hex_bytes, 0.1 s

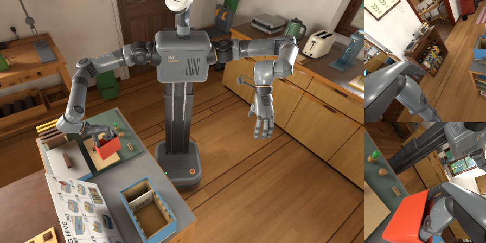R -347 877 675, 30 93 -22, 74 -8 67, 49, tips 14 -3 124, 27 83 125, 6 44 75, -13 40 66. L 320 644 599, 0 100 0, -9 0 100, 96, tips 17 13 122, 29 -106 123, 6 -107 125, -18 -107 121. Base. Camera 1088, 3 73 69, 100 -3 0

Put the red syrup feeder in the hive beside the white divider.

6DF7E8854814816839502800800800800800800800800800800800800800800800800800800000800800800800800800800800800800800800800800800
